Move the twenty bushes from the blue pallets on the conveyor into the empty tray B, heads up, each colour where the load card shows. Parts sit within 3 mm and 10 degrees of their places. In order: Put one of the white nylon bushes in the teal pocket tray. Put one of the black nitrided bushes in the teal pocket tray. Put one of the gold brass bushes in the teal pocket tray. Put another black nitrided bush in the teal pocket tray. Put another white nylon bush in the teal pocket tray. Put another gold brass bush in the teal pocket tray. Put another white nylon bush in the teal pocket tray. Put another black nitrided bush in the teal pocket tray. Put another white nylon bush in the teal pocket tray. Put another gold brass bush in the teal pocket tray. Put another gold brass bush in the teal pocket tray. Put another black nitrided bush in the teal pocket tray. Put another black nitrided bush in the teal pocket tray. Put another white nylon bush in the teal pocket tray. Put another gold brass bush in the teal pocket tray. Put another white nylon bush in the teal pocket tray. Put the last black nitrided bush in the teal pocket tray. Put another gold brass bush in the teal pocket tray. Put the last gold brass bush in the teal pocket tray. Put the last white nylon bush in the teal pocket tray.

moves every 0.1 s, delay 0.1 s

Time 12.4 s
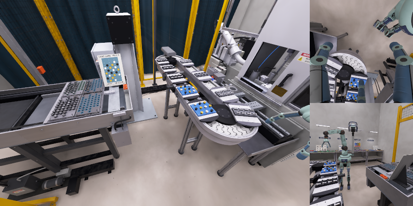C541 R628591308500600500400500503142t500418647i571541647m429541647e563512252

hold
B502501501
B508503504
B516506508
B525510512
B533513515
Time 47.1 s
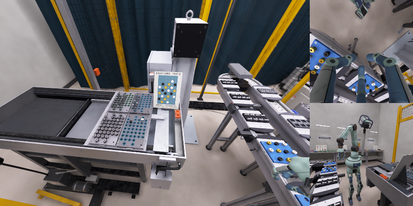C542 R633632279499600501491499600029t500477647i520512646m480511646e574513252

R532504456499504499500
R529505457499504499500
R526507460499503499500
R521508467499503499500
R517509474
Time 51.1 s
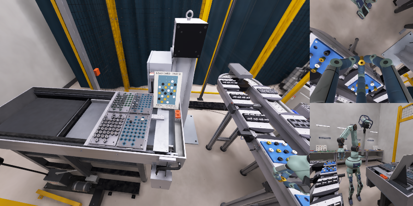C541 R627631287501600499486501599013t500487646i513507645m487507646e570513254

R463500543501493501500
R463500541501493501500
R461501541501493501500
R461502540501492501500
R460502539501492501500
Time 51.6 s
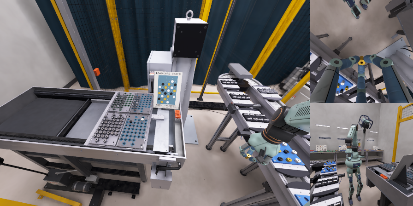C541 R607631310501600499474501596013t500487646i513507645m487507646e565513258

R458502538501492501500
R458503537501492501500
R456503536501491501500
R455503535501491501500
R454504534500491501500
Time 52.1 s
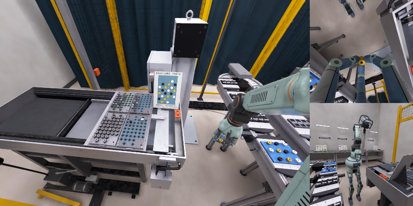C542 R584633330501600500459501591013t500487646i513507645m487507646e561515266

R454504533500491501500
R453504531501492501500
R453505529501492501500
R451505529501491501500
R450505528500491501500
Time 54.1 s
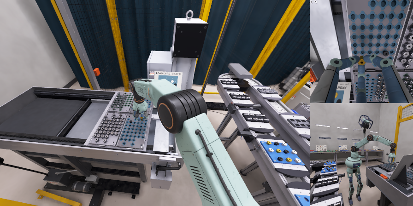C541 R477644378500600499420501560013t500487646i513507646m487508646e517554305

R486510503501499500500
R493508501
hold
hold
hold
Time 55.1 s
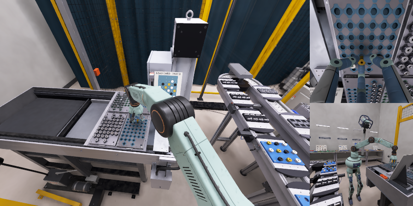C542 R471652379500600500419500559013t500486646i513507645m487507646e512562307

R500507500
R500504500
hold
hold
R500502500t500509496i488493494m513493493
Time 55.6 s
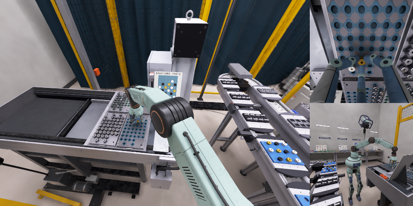C541 R471655379500600500419500559013t500486646i513507645m487507646e512563308

R500504500t500503499i496497498m504497498
R500504500t500499500i501500500m499501500
Rt500497500i503501500m497502500
R500497500t500495500i504502500m496503500
R500492500t500493500i506504500m494503500
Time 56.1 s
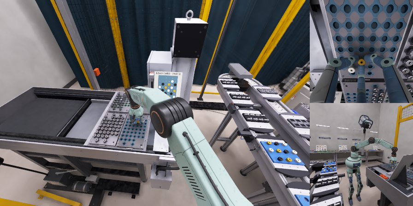C541 R471656379500600500419500559018t500483646i516508646m485509646e512564308

R501486500i504503500m496502500
R503482499
R514482497
R528485494500502500500
R539488491500503500500i500500501
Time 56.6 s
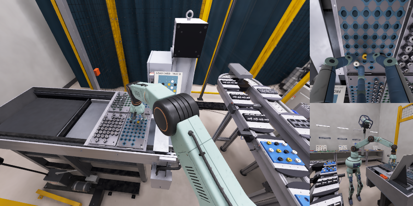C542 R475648378500600500419500559029t500477646i520511646m481511646e514559307

R546490489500504500500
R550491487500504500500
R551492485499504500500
R552493484499505500500
R553493484500506499500
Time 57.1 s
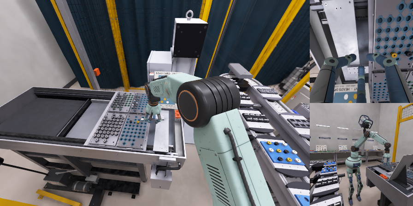C541 R501643371499600500424499565030t500477646i520511647m481511646e528541300

R552493482500506499500
R551494481499506499500
R551494480499507499500
R551494479499507500500
R551494477499508500500
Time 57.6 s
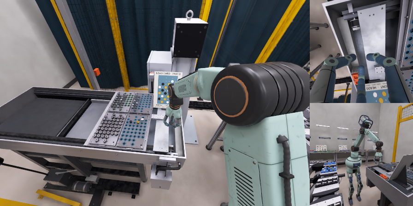C542 R530640360500600500433500574030t500477646i520511647m481511646e542529291

R551494476500508499500
R549494476500508499500
R549495474499508499500
R549495473499508499500
R548495473499508499500
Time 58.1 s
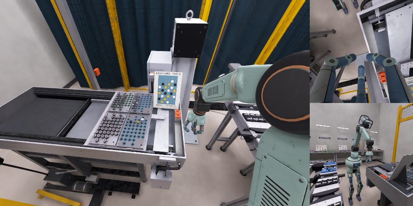C541 R557637346500600500445499583030t500477646i520511647m481511646e553521279

R547495471499508499500
R546495470499508499500
R545495469500508500500
R545496468500508500500
R545496467499508499500
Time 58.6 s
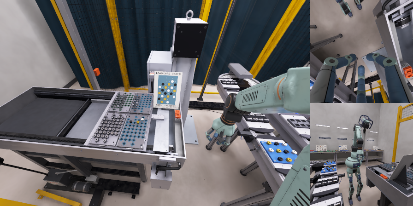C542 R582634330499600501458499591030t500477646i520511647m481511646e560516268

R544496466499508499500
R543497466499508499500
R543497464499508499500
R541498463499508499500
R541498462499507499500
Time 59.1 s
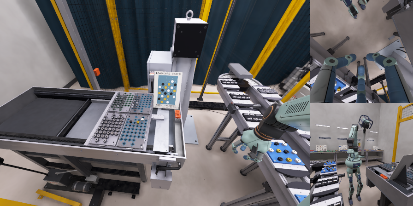C542 R606632310499600501472499596030t500477646i520511647m481511646e564513260

R540499462499507499500
R540500460499507499500
R539501459499506499500
R538501459499506499500
R537502458499505499500
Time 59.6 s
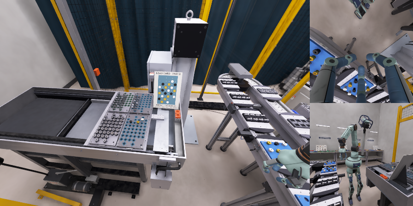C541 R627632288499600501485499599030t500477646i520511647m481511646e570513255

R536504458499505499500
R533505461499504499500
R529507464499503500500
R525508469499503500500
R519509476499502499500
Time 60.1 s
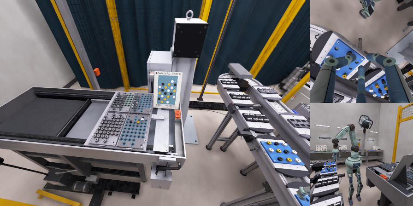C541 R644635267499600501493499600030t500477646i520511647m481511646e580515252

R512510484499501499500
R506510492
R503507497
hold
hold
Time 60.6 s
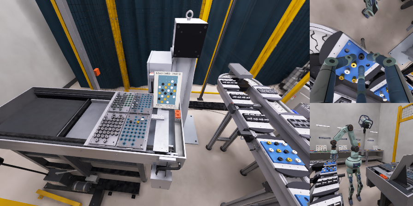C542 R649639260500600500494500600030t500477646i520511647m481511646e587517251

hold
R501508500
R501516500
R501516501
R500511501
R499506500
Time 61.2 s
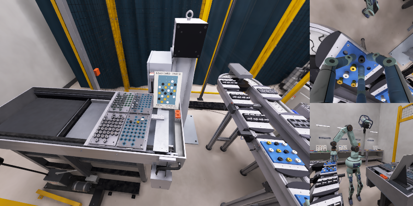C542 R649644261500600500494500600030t500477646i520511647m481511646e590519252

hold
hold
hold
Rt500504501i495498500m503498501
hold
Rt500505500i495497500m504498500
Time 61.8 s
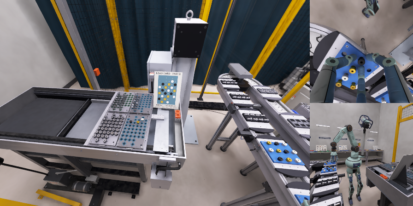C541 R649645261500600500494500600024t500480647i517510647m482510647e591519252

Rt500506500i496497500m505497500
Rt500508497i491495496m509495496
Rt500502500i498499500m503499500
R500498500t500504498i494497497m505497497
R500494500t500508496i489494494m510494494
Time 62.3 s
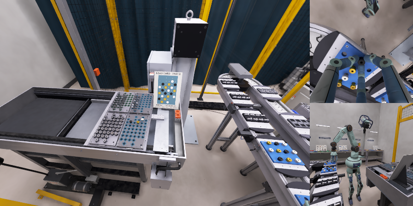C541 R649645261500600500494500600016t500484647i514508647m486508647e591519252

R500488500t500509495i488493493m511493493
R500484500t500508496m510495495
R496481505t500510496i487492493m512494494
R489481514t500512494i485491491m514492492
R482483525500499500500m515492492
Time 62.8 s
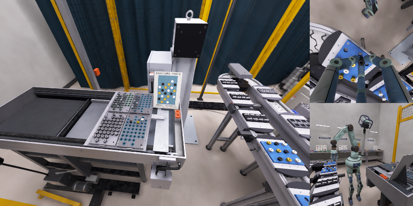C541 R648638262500600500494500600013t500486646i512507646m487507646e586517251

R475488533500497500500t500511494m514492492
R469492539500497500500t500510495i486491492
R466494541500497501500
R464495543501496501500
R463497542501495501500
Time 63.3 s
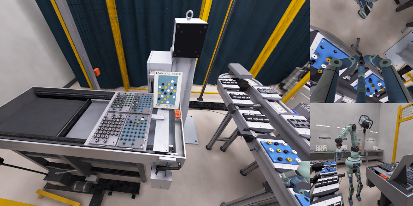C542 R633632282500600499489501599013t500486646i512507646m487507646e574513254

R462498542501495501500
R462499540501495501500
R461500539501494501500
R459501539501494501500
R458502539501494501500
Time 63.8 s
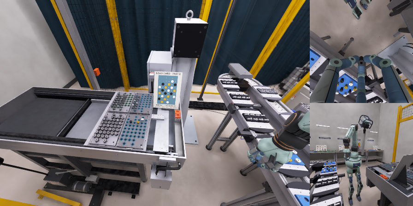C541 R612631304500600499479501598013t500486646i512507646m487507646e566513257

R458502538501494501500
R457502538501493501500
R457503536500493501500
R456503535501493501500
R455504534501493501500
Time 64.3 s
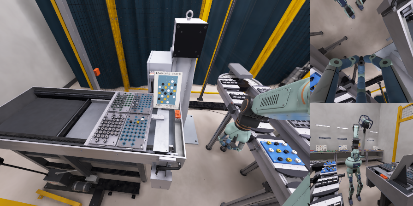C541 R589632324501600499467501595013t500486646i512507646m487507646e561514263

R454504534501493501500
R454504533500494501500
R453504531500494501500
R452505530501493501500
R452505529501493501500i487491492m514493493
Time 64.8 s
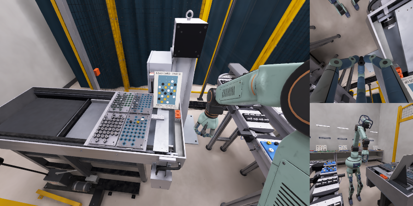C542 R563634342501600499456501590013t500486646i512507646m487507646e556518273

R452505528501493501500
R451506527501494501500
R451506526500494501500
R450506525500494501500
R449506525501494501500
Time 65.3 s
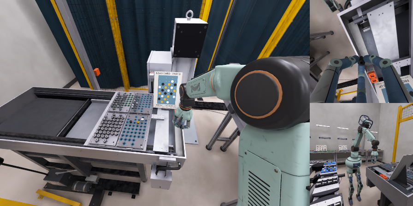C541 R537637357500600499445501584013t500486646i513507646m487507646e547525285

R449506523501494500500
R448506522501495500500m513493493
R448507521500495501500
R448508520500495501500
R450508518501496501500i487492493
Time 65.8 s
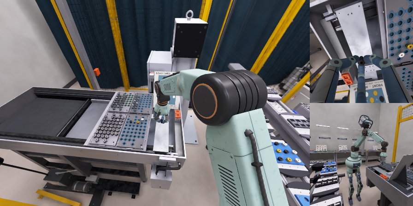C541 R509640369501600499437501578013t500486646i513507646m487507646e534535296

R454508516501497501500
R460509513501498501500
R467510510500498501500
R476510507
R486511504501499500500
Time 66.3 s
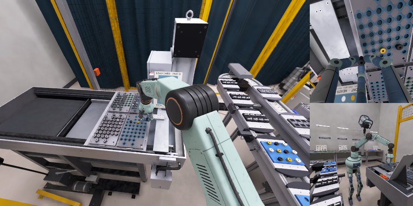C542 R487645377500600499433501575013t500486646i513507646m487508646e522549304

R494508502t500509496i488492493m512493494
hold
hold
R500500500
Rt500508496m511494494
R500503500i489493494m510495494
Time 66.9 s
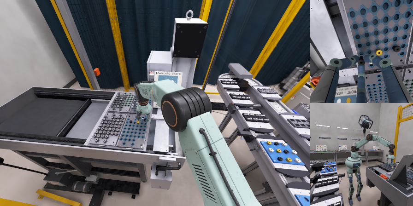C541 R484648377500600500433500574013t500485646i513507646m487507646e519553305

R500509500
R500513500
R500513500t500509496i488493493m511494494
R500510500t500510495i487492492m512493493
R500508499
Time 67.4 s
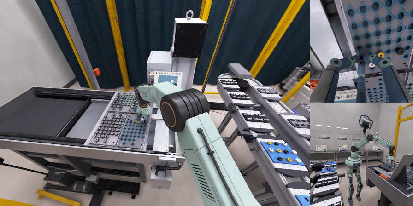C542 R484653377500600500433500574013t500485646i513507646m487507646e519555306

R500505499
R500502500m513493493
Rt500511495i486491492
hold
hold
R500502500t500506497i493495496m507496496
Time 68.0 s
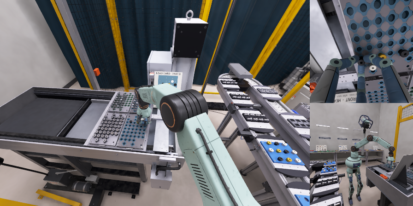C542 R484655377500600500433500574013t500485646i513507646m487507646e519555307

R500504500t500500499i499500500m501500500
Rt500498500i502501500m498501500
Rt500496500i503502500m497502500
R500497500t500494500i506503500m494503500
R500492500t500494500i506504500m495503500
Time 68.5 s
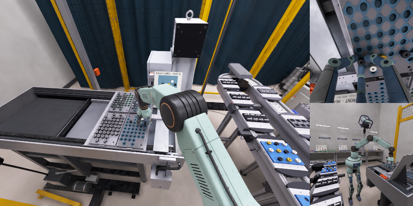C541 R484656377500600500433500574020t500482646i515508646m484509646e519556307

R501486500i504503500
R503483499
R513483495500501500500
R525485491
R536488488499502500500
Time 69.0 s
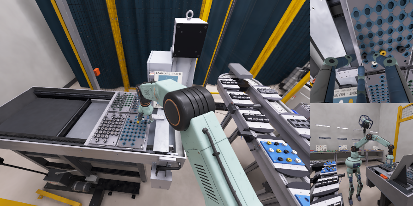C542 R488648376500600501434500575030t500477646i520512646m480511646e521551305

R543490485499503500500
R546492483500503500500
R549492481500504500500
R549493480499504499500
R549493479499504499500
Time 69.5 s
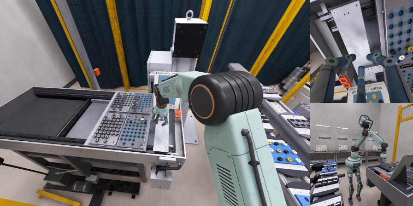C541 R512643367499600501438499579030t500477646i520512646m480511646e534536297

R548494479500505500500
R549494478500505500500
R549494477499505499500
R547494476499506499500
R548495475499506499500
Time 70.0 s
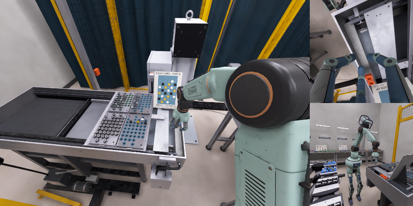C541 R539640354499600500446499584030t500477646i520512646m480511646e546526287

R547495475499505499500
R546495474499506499500
R546494473500506499500
R545494473500506499500
R545495472499506500500
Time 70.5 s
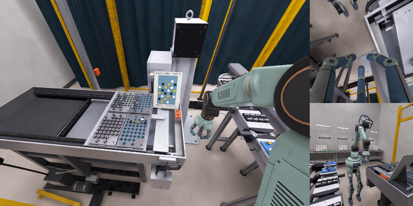C542 R565637340500600501455499589030t500477646i520512646m480511646e555519275

R545495470499507500500
R544495470499507499500
R544496469499506499500
R544496469500506499500
R543496468500506499500
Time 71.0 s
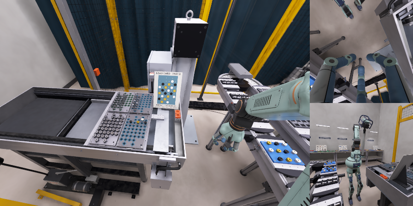C541 R589634323499600500467499594030t500477646i520512646m480511646e561515265

R542496468499506499500
R542497466499507499500
R542497466499507499500
R541497465499506499500
R540497465499505499500
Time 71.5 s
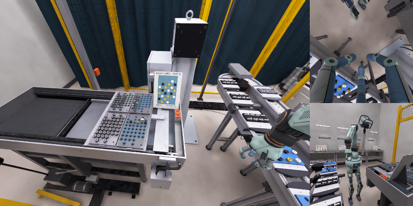C541 R612632304499600501478499598030t500477646i520512646m480511646e565513258

R539498464499506499500
R540499463499506499500
R539500462499505499500
R538500462499505499500
R538501461499505499500
